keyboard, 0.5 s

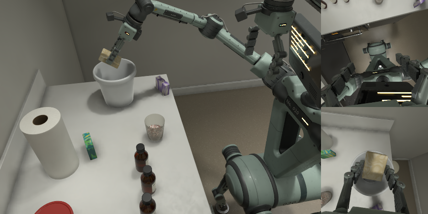R -199 479 835, -58 82 1, 3 1 100, 61. L 269 363 565, 0 100 0, -16 0 99, 116. Camera 710, -1 67 74, 100 1 0

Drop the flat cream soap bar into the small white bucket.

R> f21 l3 x12
